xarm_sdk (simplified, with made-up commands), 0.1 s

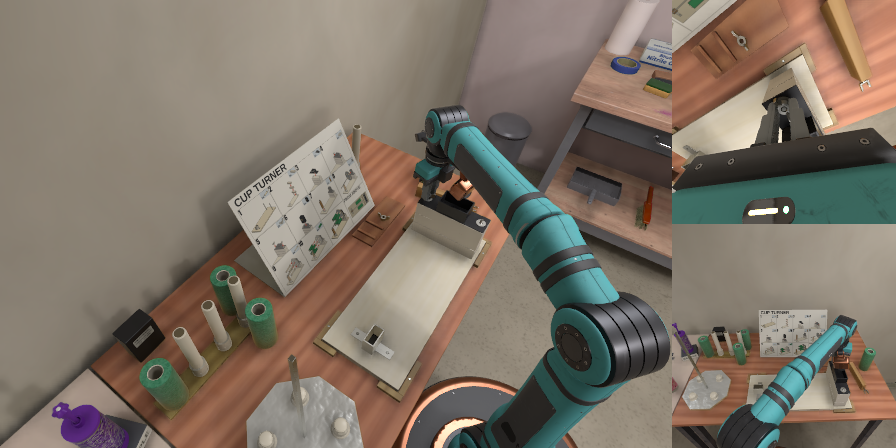R 375 -485 155, 0 0 -100, -56 -83 0, 15. Base. Camera 383 361 948, 19 -63 -76, -95 -31 2
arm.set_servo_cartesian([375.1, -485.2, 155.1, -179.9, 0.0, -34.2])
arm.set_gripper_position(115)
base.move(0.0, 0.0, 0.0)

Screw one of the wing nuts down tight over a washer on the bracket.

arm.set_servo_cartesian([375.3, -485.8, 154.7, -179.9, 0.1, -44.2])
arm.set_gripper_position(339)
